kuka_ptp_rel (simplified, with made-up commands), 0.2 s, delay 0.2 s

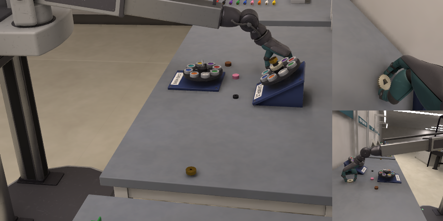R joints -6 79 318 1 -42 -2, 938 104 15, 0 -1 -100, 99 12 0, 39, tips 15 16 122, 24 70 123, 6 71 122, -8 31 78, -18 32 70. Torso joints 708. Base. Camera 969 -1817 831, -21 87 -45, 98 20 -7

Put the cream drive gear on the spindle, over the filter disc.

PTP_REL {A1 -0.13, A2 2.34, A3 -9.4, A4 -1.04, A5 -2.31, A6 1.63}
GRIP(22.2)
SET_index({index_x 0.2, index_y -1.6, index_z -0.4})
SET_middle({middle_x 0.2, middle_y -1.5, middle_z -0.8})
SET_ring({ring_x 0.1, ring_y -0.7, ring_z -3.1})
SET_little({little_x 0.4, little_y -0.1, little_z -2.7})
